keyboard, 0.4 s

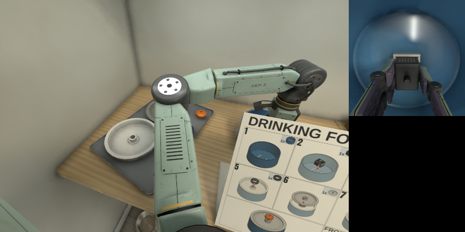R 348 429 369, 0 100 0, -31 0 -95, 35. Base. Camera 468, 0 66 75, 100 0 0

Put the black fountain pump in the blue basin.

> r2 s1 z15
